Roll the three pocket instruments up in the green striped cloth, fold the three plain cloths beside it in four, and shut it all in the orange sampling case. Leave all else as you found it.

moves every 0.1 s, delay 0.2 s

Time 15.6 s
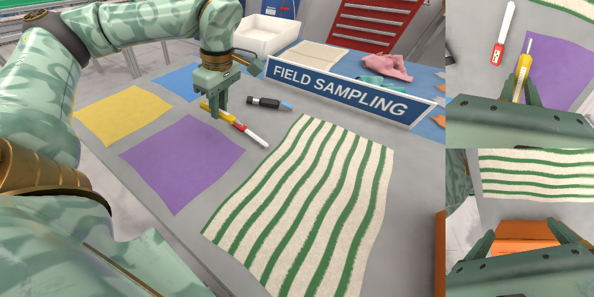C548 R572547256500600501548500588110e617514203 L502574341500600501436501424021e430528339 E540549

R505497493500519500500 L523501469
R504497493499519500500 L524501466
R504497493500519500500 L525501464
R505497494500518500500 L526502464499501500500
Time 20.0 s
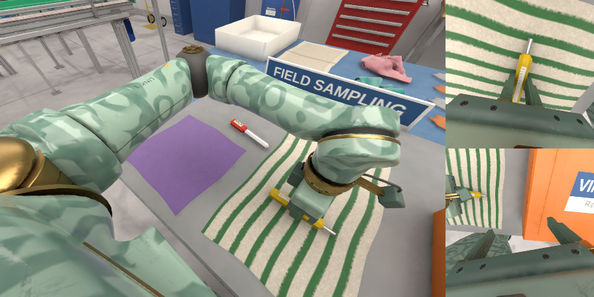C548 R578545246500600500594500465110e620518195 L541593286500600501435500424021e488540335 E540549

hold
hold
L499500499500500500515
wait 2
L500499500
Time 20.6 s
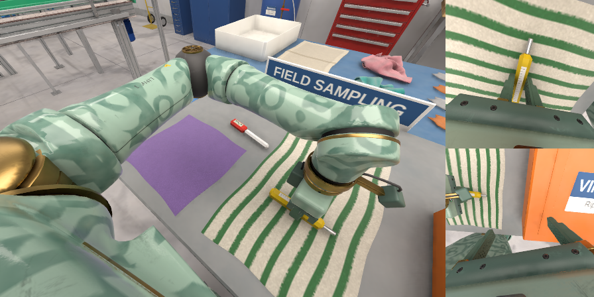C548 R578544246500600500594500465110e620518195 L541593286500600501435500424036e488540335 E540549

hold
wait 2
L499493500
L499486500500499500500
L499481499
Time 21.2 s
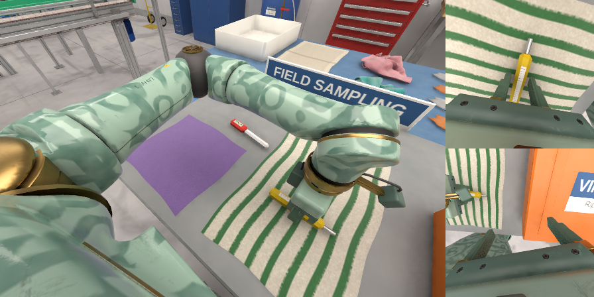C548 R578544246500600500594500465110e620518195 L541593286500600501435500424036e488540335 E540549

L499481499499500500503
L500482501
L499484504
L496487513
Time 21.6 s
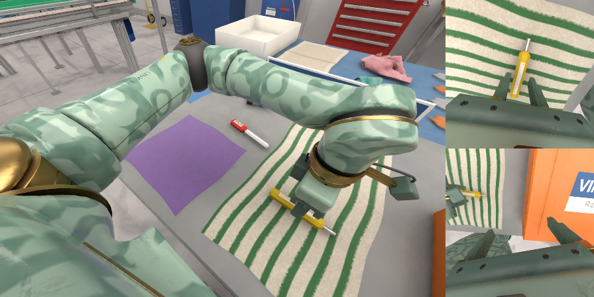C548 R578544246500600500594500465110e620518195 L541586286500600500435500424038e488536335 E540549

L492489524500501499500
L488490535500502499500
L486491544500503500503
L485492548500503500500
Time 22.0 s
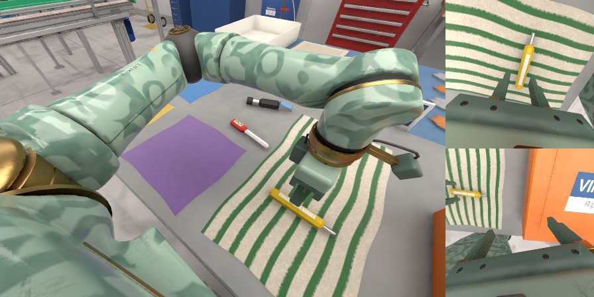C548 R578545246500600500594500465110e620518195 L539580294501600500435500424039e479532338 E540549

L484494549501503500500
L484497544501503500500
L486498539
L488501535501502501500
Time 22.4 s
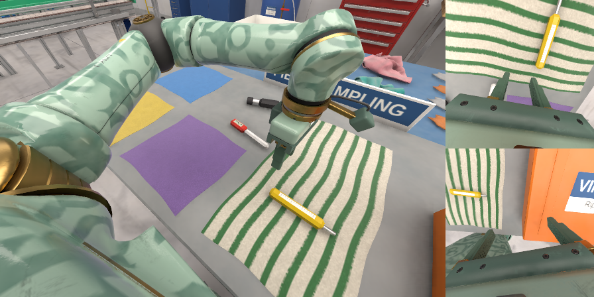C548 R578544246500600500594500465110e620518195 L533578314501600499431500427042e464529342 E540549

L488504534501503501500
L488506533
L488507532500502500500
L488508529500502500500
